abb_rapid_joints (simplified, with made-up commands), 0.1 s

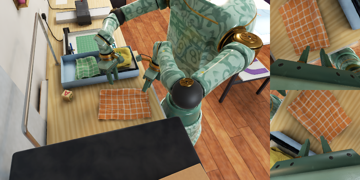R joints 69 23 -67 94 112 -112 -27, 462 -46 81, -5 25 -97, 79 61 12, 36. L joints 95 22 -106 133 96 -104 93, 334 62 76, 30 1 -95, -77 -58 -25, 36. Torso joints 392. Base. Camera 649 605 795, -27 -58 -76, -91 41 1
T_ROB_R: MoveAbsJ [69.2,23.2,-66.6,94.4,112.4,-111.6,-27.1], v10, fine, tool0;
T_ROB_R: g_MoveTo 36.4;
T_ROB_L: MoveAbsJ [95.1,21.7,-105.8,132.8,95.7,-103.7,92.8], v10, fine, tool0;
T_ROB_L: g_MoveTo 35.6;
Set_torso [391.6];
Set_base [0.0,0.0,0.0];

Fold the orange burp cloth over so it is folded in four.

T_ROB_R: MoveAbsJ [69.7,23.5,-67.5,97.9,112.4,-111.8,-17.0], v150, fine, tool0;
T_ROB_L: MoveAbsJ [93.4,27.9,-103.4,134.9,93.6,-100.7,80.3], v300, fine, tool0;
Set_torso [389.9];
Set_base [-0.2,0.0,0.0];
